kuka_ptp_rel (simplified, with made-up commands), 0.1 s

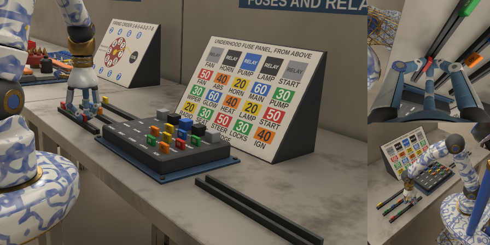R joints -28 18 14 118 -6 45 46, 354 251 911, 0 0 -100, 100 0 0, 4, tips 0 -13 146, 6 6 144, -6 6 143. Torso joints 495. Base. Camera -113 -846 1258, 58 76 -29, 80 -60 3

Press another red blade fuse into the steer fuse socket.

PTP_REL {A1 0.34, A2 -1.15, A3 0.08, A4 -0.59, A5 0.51, A6 1.71, A7 -0.41}
GRIP(0.0)
SET_index({index_x 0.8, index_y -1.0, index_z 0.0})
